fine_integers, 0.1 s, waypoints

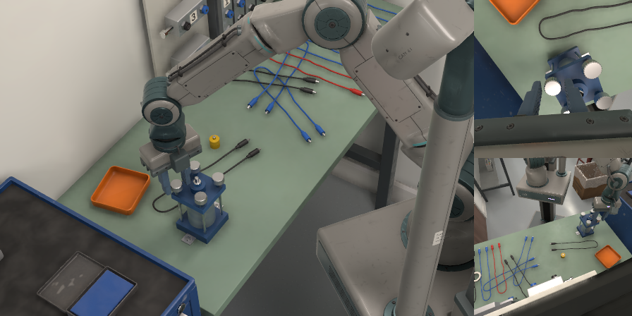R 347 446 145, -1 0 -100, 25 -97 0, 34. Base. Camera -677 629 1336, 65 -20 -74, -34 -94 -5
34732,44589,14505,31134,3942,-96,3401,0,0,0

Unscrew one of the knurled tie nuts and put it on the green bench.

34754,44584,14557,31030,-4794,-107,3401,0,0,0
